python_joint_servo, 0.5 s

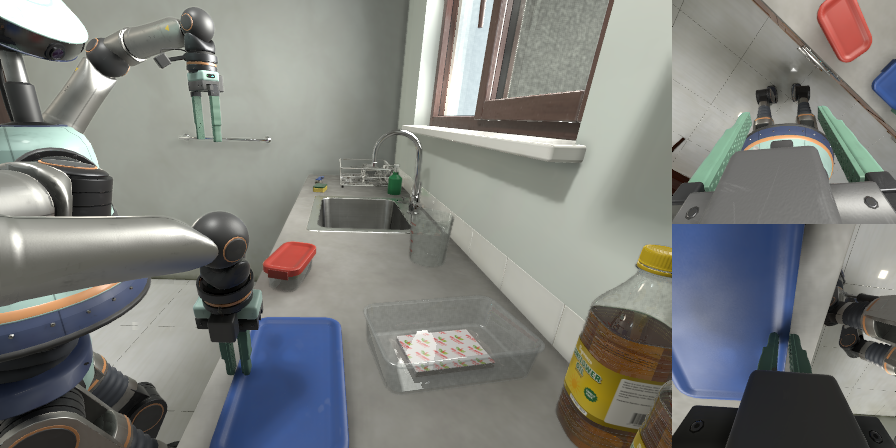R joints 77 129 -90 137 -84 71 -40, 187 -422 37, 11 13 -99, -73 68 1, 12. L joints 145 3 -105 72 -34 98 -114, 347 -26 351, 0 0 -100, 0 -100 0, 80. Torso joints 368. Camera 15 -791 404, 67 66 -33, 71 -71 3
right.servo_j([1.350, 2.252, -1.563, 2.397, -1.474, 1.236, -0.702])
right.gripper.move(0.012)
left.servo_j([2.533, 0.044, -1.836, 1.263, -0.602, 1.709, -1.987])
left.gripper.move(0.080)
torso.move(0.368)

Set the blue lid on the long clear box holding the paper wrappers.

right.servo_j([1.360, 2.274, -1.438, 2.399, -1.380, 1.316, -0.640])
right.gripper.move(0.001)
left.servo_j([2.533, 0.045, -1.836, 1.265, -0.602, 1.709, -1.987])
